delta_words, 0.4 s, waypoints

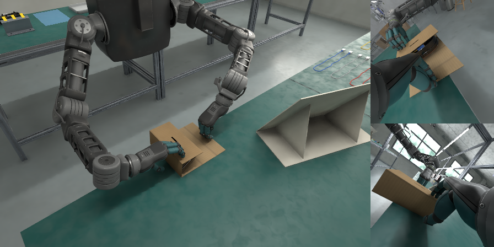R -43 637 552, 51 79 33, 66 -61 44, 65, tips 15 7 124, 21 87 126, 4 87 125, -12 88 122. L 95 675 724, 4 100 4, 79 -6 61, 0, tips 16 -40 123, 20 -52 124, 4 -53 124, -12 -51 121. Base. Camera 1492, 1 66 75, 100 -1 0

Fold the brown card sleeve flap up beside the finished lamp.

R left 2 down 10 away 1 tipleft 2 close 15t500500500i500500499m500484498r500500500 L left 2 down 2 away 1 tipaway 0 open 8t500506500i500494500m500494500r500494501 B500500500
